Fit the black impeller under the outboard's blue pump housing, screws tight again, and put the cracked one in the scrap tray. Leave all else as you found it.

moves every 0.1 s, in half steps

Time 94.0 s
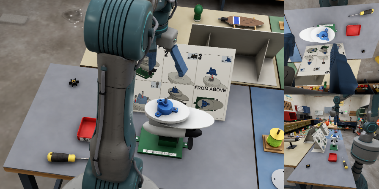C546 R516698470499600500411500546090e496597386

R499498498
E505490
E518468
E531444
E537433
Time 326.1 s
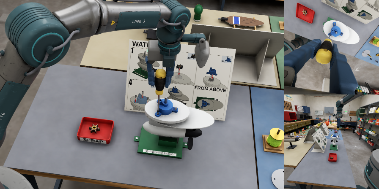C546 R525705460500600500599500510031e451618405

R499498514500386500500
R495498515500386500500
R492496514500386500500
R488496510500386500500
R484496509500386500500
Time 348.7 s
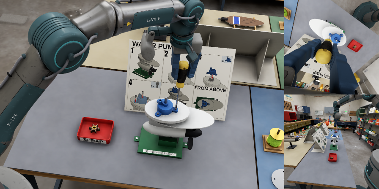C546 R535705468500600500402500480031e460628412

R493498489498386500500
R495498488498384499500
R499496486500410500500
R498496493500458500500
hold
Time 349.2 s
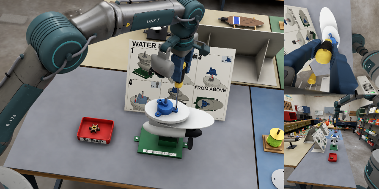C546 R535705466500600500441500419031e459627410

R496496501
hold
hold
R496498498500498500500
R496496498
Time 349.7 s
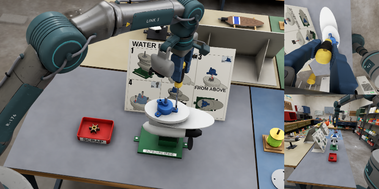C546 R535705466500600500442500419031e459627411

hold
hold
hold
R497508500
R496518498502508499500
R495514504502548499500
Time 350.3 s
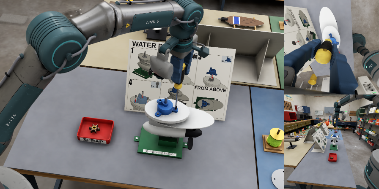C546 R535706466500600501436501423031e459627410

R494506509500592500500
R498506516499612501500
R500506514500616500500
R505506510502616501500
R505506507504614499500
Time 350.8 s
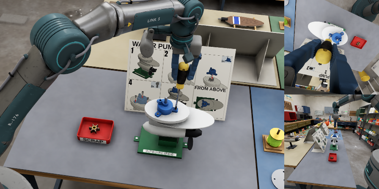C546 R536706470500600499401500517031e460630413

R510506503504614500500
R511506503502616499500
R510506501501616497500
R510506499500616497500
R510506493501616498500
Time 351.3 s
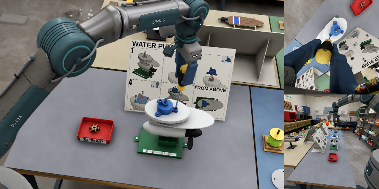C546 R539706471499600500469500595031e463633414

R510506491501616498500
R509506487500616498500
R504506486500616498500
R503506485500616498500
R496506487498614496500
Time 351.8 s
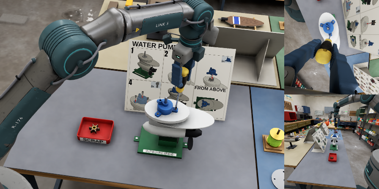C546 R541706468499600501570500571031e465633413

R494506487497614497500
R494506485498616499500
R492506485500616500500
R488506489498616500500
R486506490498616500500
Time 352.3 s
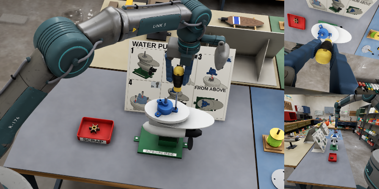C546 R539707465500600501596500471031e463630411

R486506492498608500500
R492496497498568501500
R496488501497516499500
R501486502499456498500
R505488503499408498500
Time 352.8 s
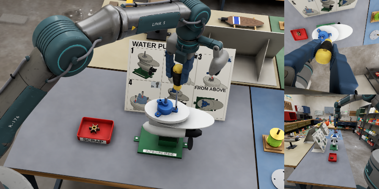C546 R539705465500600500590500456031e462629410

R505494504500390500500
R503498509500388500500
R503496508502386500500
R499496510500386500500
R496496511500386500500
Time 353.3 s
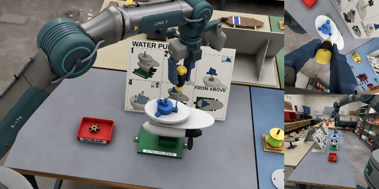C546 R541705467500600500581500558031e463632412

R493496512500386500500
R491496510500386500500
R489496508500386500500
R490496507499386503500
R487496507498386502500
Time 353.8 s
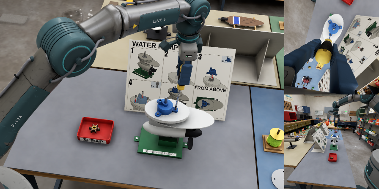C546 R539705470500600500486500599031e463632414

R484498502500386500500
R484496500500386500500
R484494496499386502500
R487498494499386502500
R487498493498384501500
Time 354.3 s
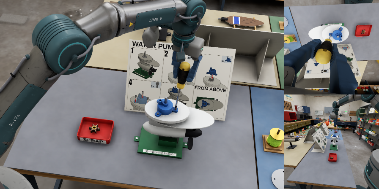C546 R536705470500600500406500533031e461630413

R488496488500384500500
R489496486500386500500
R492496488498386500500
R494496489498386500500
R498496486500394500500
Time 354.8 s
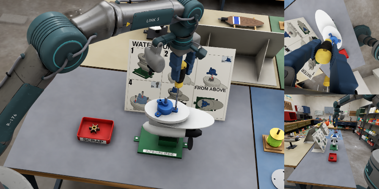C546 R535705467500600500427500432031e459627411

R500496490500434500500
hold
R494498502499496498500
hold
hold
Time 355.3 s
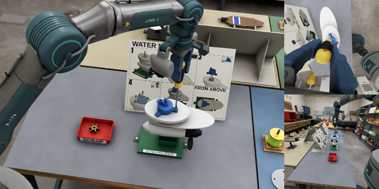C546 R534705467500600500442500419031e459627411

R498506497
R497514500500508500500
R497512507500548500500
R497510512500592500500
R499510510503612500500
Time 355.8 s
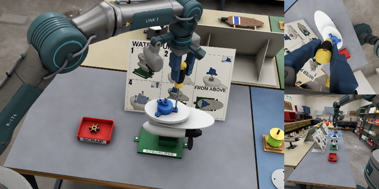C546 R534706468500600499411500454031e459628412

R503510509503614499500
R505510508503616499500
R507510507502616498500
R508510505502616498500
R511510501501616498500
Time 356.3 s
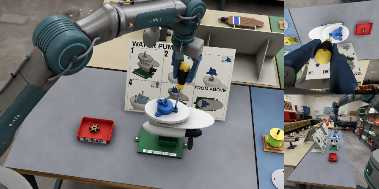C546 R537706470500600500418500557031e462631414

R511512499501616497500
R510512496500616497500
R510512490501616498500
R511512490500616500500
R508512489498616500500
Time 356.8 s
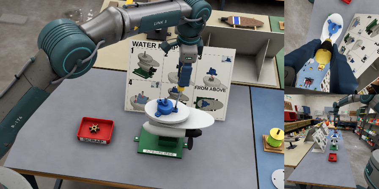C546 R540706469499600501512499599031e464633413

R502512486498616498500
R500512484500616498500
R497512484499616498500
R494512487497616500500
R492512488497616500500
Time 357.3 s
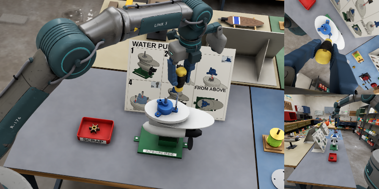C546 R541706466500600501594500535031e464632412

R488512487498616499500
R487512486500616500500
R486512490500616500500
R485510497498608500500
R492500501496568502500
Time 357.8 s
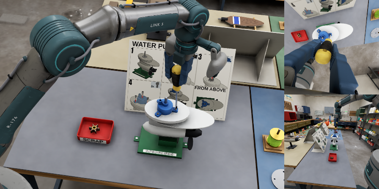C546 R538706464500600500579500438031e461628410

R498492501498516501500
R503490500500456500500
R504490499502410499500
R503492505500390500500
R505496509500386500500
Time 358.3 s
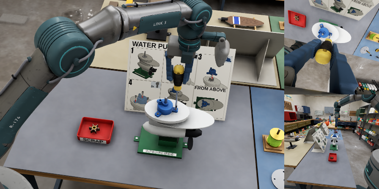C546 R540705465500600500600500498031e463630411

R504498512500386500500
R499498510500386500500
R495496511500386500500
R495496509502386501500
R493496507501386501500
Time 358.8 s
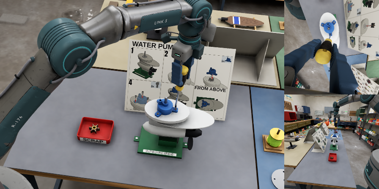C546 R541705468500600500549500587031e464632413

R489496508500386500500
R486496508500386500500
R485496505500386500500
R488498502500386502500
R487496501498386501500
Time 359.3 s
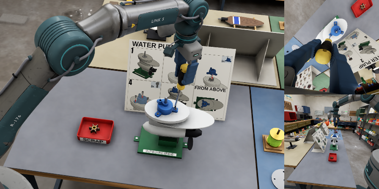C546 R538705470500600500445500584031e462631413

R487498500497386501500
R484496495500386500500
R484496490500386500500
R488494488500386500500
R489498490498386500500
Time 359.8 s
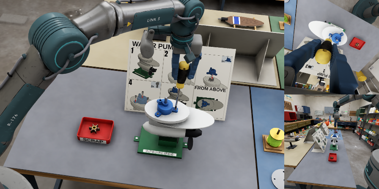C546 R535705469500600500400500490031e460628412

R492498490498386500500
R494496489498384500500
R498494486500392500500
R498496489500434500500
R499498496500478500500
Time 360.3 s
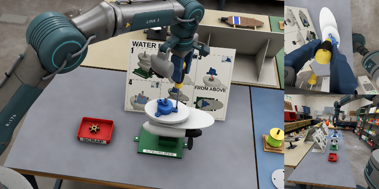C546 R535705466500600500441500419031e459627410

hold
hold
hold
R496496498500498500500
R496496501
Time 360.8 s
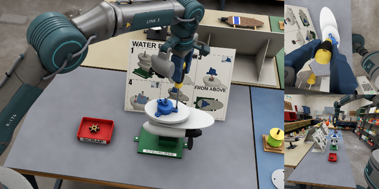C546 R535705466500600500442500419031e459627411

R495500504
R494506505
R494514502
R497512502500526500500
R499508506500570500500
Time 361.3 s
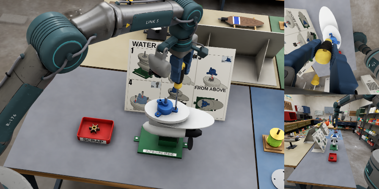C546 R534707468500600500430500428031e459627411

R501508507500600500500
R504508508500608500500
R502508505501610498500
R503508505501610498500
R508508503500610500500
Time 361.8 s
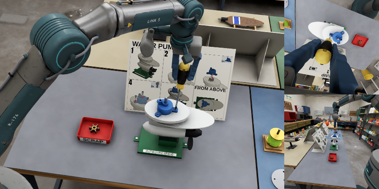C546 R536707470501600500402501522031e460629413

R512508501500612502500
R510508499500612500500
R506508494501612497500
R503508494500586497500
R502510494500544500500
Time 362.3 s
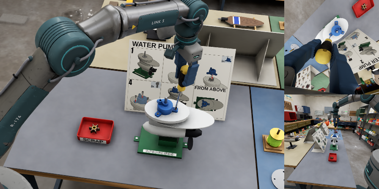C546 R539707470500600501455499589031e463632414

hold
hold
hold
R500510496498544499500
R503510495498584499500
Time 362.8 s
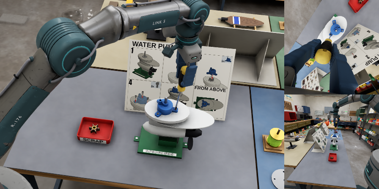C546 R539707470500600501476499597031e463633414

R504510493498598499500
R504510488500594500500
R500510490500562500500
hold
hold
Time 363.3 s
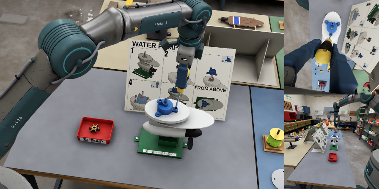C546 R541707469500600501527499596031e464633413

hold
R498508501498500501500
R498506501498496501500
R496496501
R494486502499492498500
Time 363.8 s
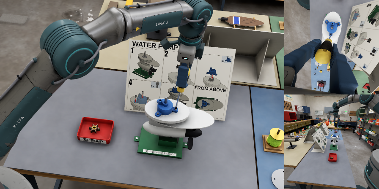C546 R541707469499600500525501597031e464634414

R495480503501452498500
R496480509502410500500
R492486517500390500500
R490492525498388502500
R483492526497388501500
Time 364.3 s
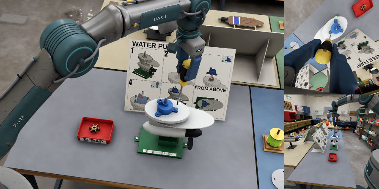C546 R540704474500600500441500581031e464635416

R479494525500388500500
R471492523500388500500
R466492522500388500500
R463494520498388501500
R460496512498388500500
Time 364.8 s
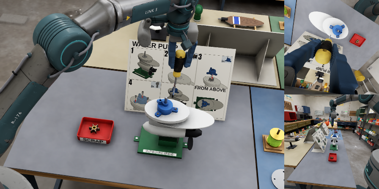C546 R532703480500600500401500487031e460633418

R462496501500388502500
R460494494500388502500
R463498489500388500500
R468498485500386500500
R478498482498386501500
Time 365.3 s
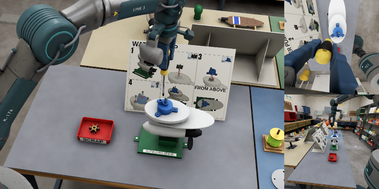C546 R523703478500600500465500406031e454625415

R486500480498388501500
R494504479500388500500
R501504482500396500500
R500500488500434498500
hold
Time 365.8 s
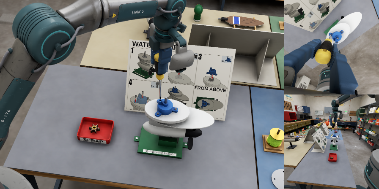C546 R523704474500600500545500411031e452623413

hold
R496498500500500500500
hold
hold
R496498498
R494502499
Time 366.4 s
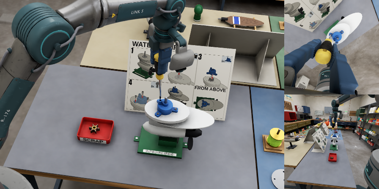C546 R523705474500600500545500411031e452623413

R496510500500498500500
R496514500500506500500
R494508504500550500500
R490508506500594500500
R491510510500614500500
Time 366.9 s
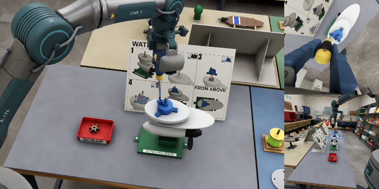C546 R522706475500600500511500401031e452623413

R493510509500618500500
R495510509502618500500
R497508510502618499500
R498508508502618499500
R501508510500618500500
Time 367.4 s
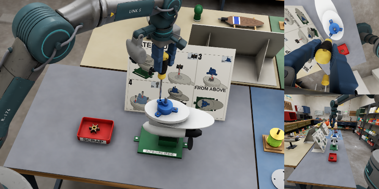C546 R521706478500600500416500446031e452624415

R504508509500618500500
R506508506502618501500
R503508504502618498500
R508508501502618500500
R506508500502618499500
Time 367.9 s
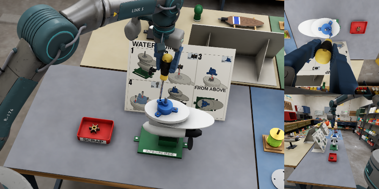C546 R523706480501600500414501551031e454627417

R510508497503620501500
R507508493503618500500
R509508494502618501500
R507508494500618500500
R502508488502618498500
